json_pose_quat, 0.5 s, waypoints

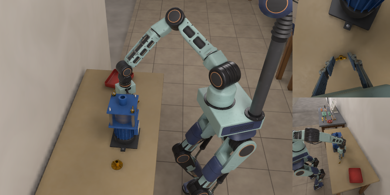R 441 -259 23, -1 0 -100, 96 27 -1, 53. Base. Camera 649 969 1212, -19 -72 -66, -97 25 0
{"arm": {"position": [0.441, -0.259, 0.023], "rotation": [0.003, -0.605, -0.796, 0.004], "gripper": 0.053}, "base": [0.000, 0.000, 0.000]}

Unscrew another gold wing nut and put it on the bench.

{"arm": {"position": [0.441, -0.259, 0.036], "rotation": [0.002, -0.605, -0.796, 0.003]}}
